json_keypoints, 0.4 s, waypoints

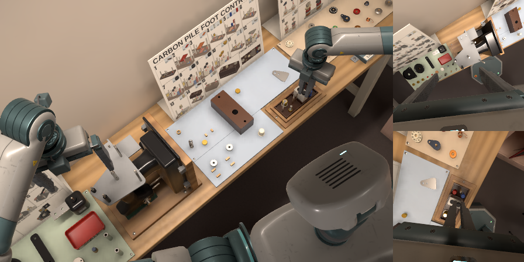R 540 -240 58, 0 0 -100, -82 -58 0, 12. L 361 451 400, 0 0 -100, 0 -100 0, 128. Base. Camera -54 238 1260, 44 -7 -90, -33 -94 -9
{"right": {"points": [539.6, -239.8, 177.5, 552.9, -230.5, 57.5, 526.7, -249.1, 57.5]}, "left": {"points": [361.5, 450.8, 520.1, 361.3, 376.6, 400.2, 361.1, 524.6, 400.0]}, "base": [0.0, 0.0, 0.000]}

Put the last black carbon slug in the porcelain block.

{"right": {"points": [540.1, -239.9, 176.3, 548.5, -234.2, 56.3, 532.1, -245.7, 56.3]}, "left": {"points": [361.3, 450.7, 520.1, 361.3, 376.6, 400.2, 361.1, 524.6, 400.1]}, "base": [-0.1, 0.0, 0.000]}
